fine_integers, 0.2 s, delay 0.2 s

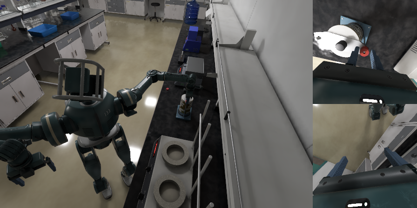R 274 -314 343, 0 0 -100, 0 100 0, 110. L 128 687 212, 0 1 -100, 75 -66 0, 34. Base. Camera 784 -65 1070, -60 41 -69, 54 84 4
27362,-31392,34275,14,31413,0,11000,12784,68680,21215,-28533,-12947,-102,3424,0,0,0

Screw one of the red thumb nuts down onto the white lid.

27363,-31416,34268,14,31412,2,11000,12780,68657,21352,-21443,-22940,-56,3743,-6,9,2
